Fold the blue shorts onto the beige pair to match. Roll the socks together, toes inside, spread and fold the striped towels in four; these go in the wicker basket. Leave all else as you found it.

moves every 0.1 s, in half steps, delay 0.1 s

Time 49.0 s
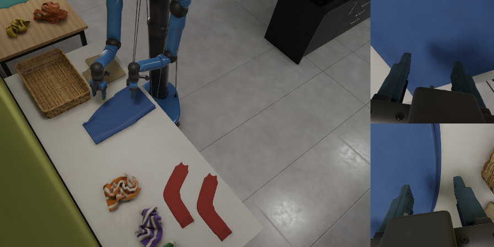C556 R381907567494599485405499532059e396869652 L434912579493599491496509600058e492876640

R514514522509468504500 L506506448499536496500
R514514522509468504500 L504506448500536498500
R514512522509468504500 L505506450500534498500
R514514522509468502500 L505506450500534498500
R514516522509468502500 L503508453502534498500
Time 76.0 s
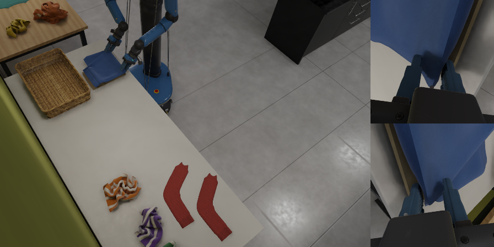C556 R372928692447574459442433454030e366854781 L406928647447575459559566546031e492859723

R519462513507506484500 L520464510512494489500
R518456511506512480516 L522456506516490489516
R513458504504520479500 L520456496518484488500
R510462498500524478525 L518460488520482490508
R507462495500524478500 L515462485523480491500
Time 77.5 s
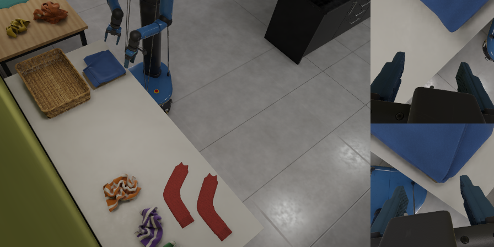C556 R383901690472594481404473507076e374857776 L421902637478596481536526590075e480860712

R519480484496530491504 L521484471507480497503
R519480482496532491500 L521484471507480497500
R519482482496532489503 L521486471507482497504
R519482484496532489500 L521486471507482497500
R517480484496532491504 L521484471506482499503
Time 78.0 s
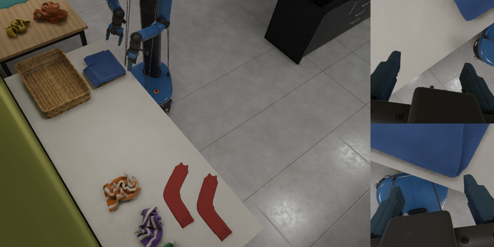C556 R388895685476596485409483537086e377859767 L427897629483597485520518596086e476859705

R519480484496530491500 L521484471506482499500
R519480482494530491503 L521484473507480497504
R519480482494532491500 L521484471507480497500
R517482484496530491500 L519484472508482498500
R514486487496524491500 L516488478506486499500
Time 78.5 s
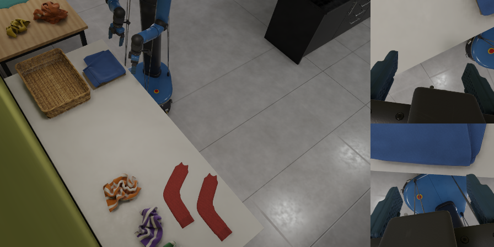C556 R394890680481597487423493564093e380860759 L433893621487599489502511599093e473858696

R508490490499516494500 L511492486504490497500
R505494495500508498500 L505496493
hold
hold
hold
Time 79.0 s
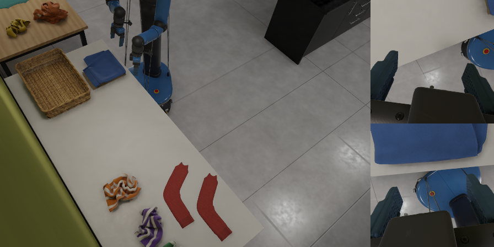C556 R396888678483598487432498574093e381860755 L435891617489599491494508600093e472857692

hold
B500503499
B501506498
B501509497
L504500499 B501511496
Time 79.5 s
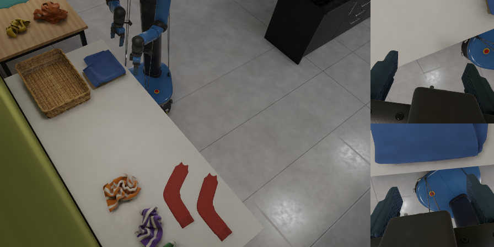C556 R396888678483598487432498574093e382860755 L436891617490599491495508600093e473857691

B502514495
B502516494
B502519493
B503522493
B503525492
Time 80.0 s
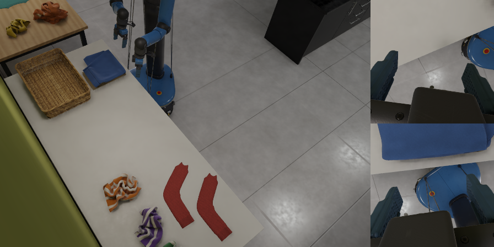C556 R402888674483598488434498575093e389860752 L440891613489599491497508600093e479857687

B503527491
B504530489
B505532489
B504534488
B505537487
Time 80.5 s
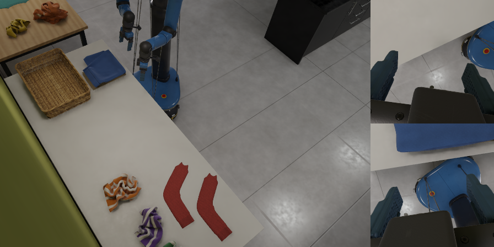C556 R413888668482598488437498577093e403860746 L449891605489599492500508600093e490857677

B505539486
B505541486
B506543485
B507546484
B506548484
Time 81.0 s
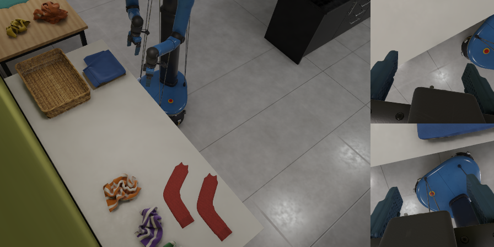C556 R428888658482598489441498581093e422860737 L460891593489599492506508599093e505857663

B506550483
B507551482
B508552481
B508554481
B507556481
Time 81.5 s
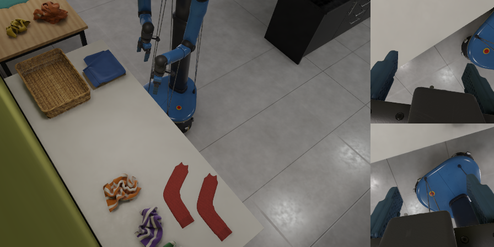C556 R446888645481598491447498585093e445860723 L474891578488599493513508599093e523857645

B508558480
B508560479
B508561479
B508561479
B509562478
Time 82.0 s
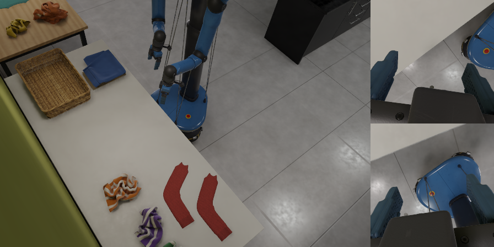C556 R465888627480598492453498588093e471860706 L488891558488599494520508598093e543857621

B509563478
B509564478
B509565478
B510566477
B510566477
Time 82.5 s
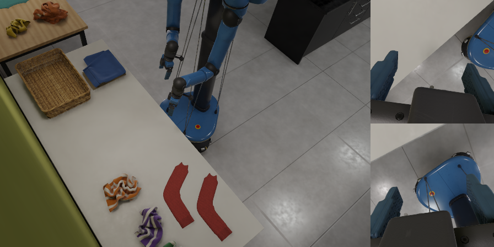C556 R485888607480598494461498592093e498860685 L502891536487599495529508595093e562857594

B509567477
B509567477
B509567476
B510567476
B510567477
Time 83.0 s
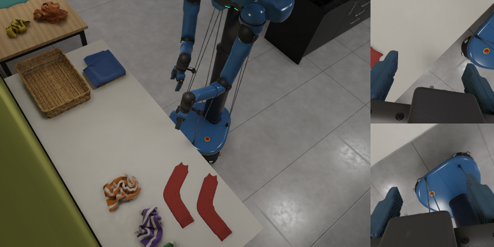C556 R504888584479598496470498595093e523860660 L514891512487599497537508593093e579857564

B509566477
B509566477
B509566477
B509566477
B509565477
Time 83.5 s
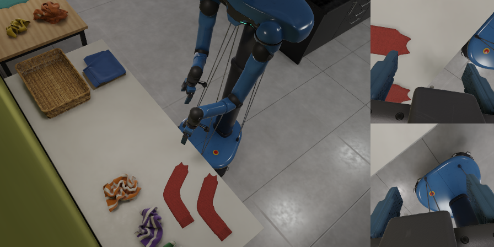C556 R520888559479598498478498598093e547860633 L524891486486599498545508589093e594857533

B509565478
B509563478
B509562478
B509561479
B508560479
